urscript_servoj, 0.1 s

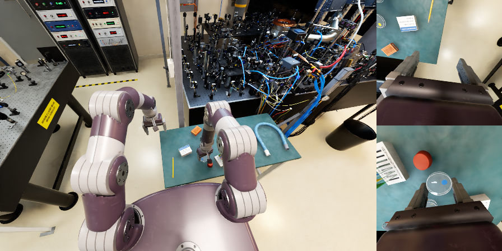R joints 2 51 41 87 -11 1 -2, 384 -198 39, 1 0 -100, -20 98 0, 59. L joints -14 40 13 84 0 43 14, 508 78 262, 0 0 -100, 0 100 0, 94. Torso joints 789. Base. Camera 17 -16 917, 60 -12 -79, -20 -98 0
servoj([0.0276, 0.8847, 0.7191, 1.5181, -0.1939, 0.0100, -0.0349]) # right
rq_move(94) # right
servoj([-0.2428, 0.6973, 0.2292, 1.4685, -0.0008, 0.7469, 0.2433]) # left
rq_move(0) # left
set_torso([0.789])
set_base([0.000, 0.000, 0.0000])

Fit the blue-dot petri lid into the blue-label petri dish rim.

servoj([0.0597, 0.9393, 0.4646, 1.7288, -0.2036, 0.0042, -0.0565]) # right
rq_move(103) # right
servoj([-0.2431, 0.6688, 0.3103, 1.4125, -0.0010, 0.7504, 0.2439]) # left
set_torso([0.793])
set_base([0.000, 0.000, 0.0004])
